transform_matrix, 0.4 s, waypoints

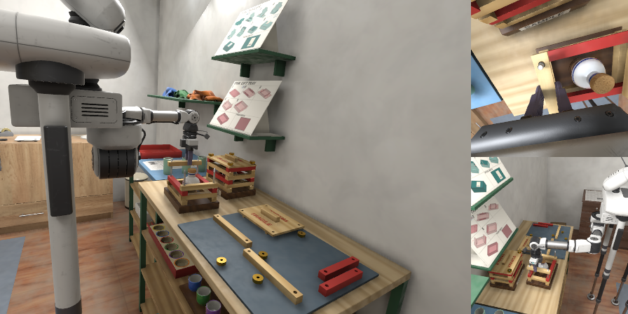R 644 419 166, 0 0 -100, -8 -100 0, 23. Base. Camera 116 -753 490, 55 80 -21, 83 -55 9
matrix: 0.996 -0.085 -0.001 0.644 -0.085 -0.996 -0.003 0.419 0.000 0.003 -1.000 0.166; gripper: 0.023
base: 0.000 0.000 0.000

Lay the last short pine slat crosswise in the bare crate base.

matrix: 0.995 -0.098 -0.006 0.645 -0.098 -0.995 -0.001 0.419 -0.006 0.002 -1.000 0.115; gripper: 0.014
base: -0.001 0.000 0.000
